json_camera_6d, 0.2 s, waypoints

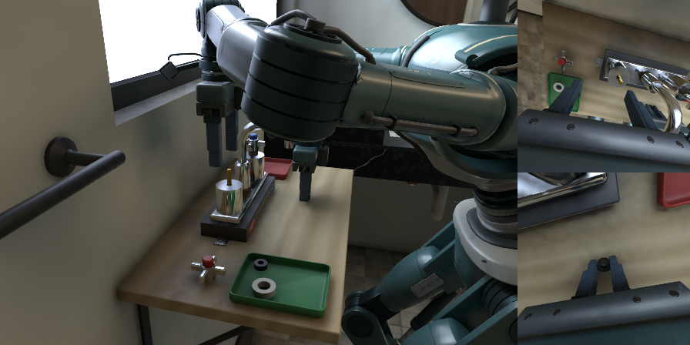R 106 47 878, 0 92 38, 25 -37 89, 21. L -59 -36 655, -1 92 38, 25 -37 90, 72. Base. Camera 392, 1 -92 -38
{"right": {"position": [0.106, 0.047, 0.878], "rotation": [-0.968, -0.098, 0.231, 0.251, -0.370, 0.894], "gripper": 0.021}, "left": {"position": [-0.059, -0.036, 0.655], "rotation": [-0.969, -0.102, 0.227, 0.249, -0.369, 0.896], "gripper": 0.072}, "base": [0.000, 0.000, 0.000]}

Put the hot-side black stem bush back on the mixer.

{"right": {"position": [0.106, 0.047, 0.878], "rotation": [-0.968, -0.100, 0.229, 0.250, -0.370, 0.895], "gripper": 0.013}, "left": {"position": [-0.066, -0.007, 0.614], "rotation": [-0.971, -0.088, 0.223, 0.240, -0.371, 0.897], "gripper": 0.072}, "base": [0.000, 0.000, 0.000]}
